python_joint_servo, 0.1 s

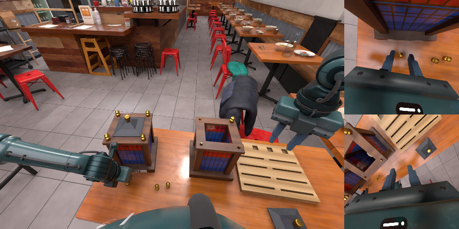R joints 115 57 -110 117 -78 85 -98, 402 -242 324, 1 0 -100, -44 -90 0, 32. L joints 74 62 -122 127 29 -58 88, 340 249 71, 34 -1 -94, -2 -100 0, 36. Torso joints 464. Base. Camera 112 14 639, 74 13 -66, 17 -99 0
right.servo_j([2.014, 1.000, -1.924, 2.034, -1.354, 1.489, -1.704])
right.gripper.move(0.032)
left.servo_j([1.292, 1.091, -2.130, 2.222, 0.513, -1.009, 1.535])
left.gripper.move(0.036)
torso.move(0.464)
base.move(0.000, 0.000, 0.000)

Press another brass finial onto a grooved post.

right.servo_j([2.012, 0.998, -1.925, 2.032, -1.354, 1.488, -1.707])
left.servo_j([1.275, 1.076, -2.139, 2.203, 0.487, -0.997, 1.556])
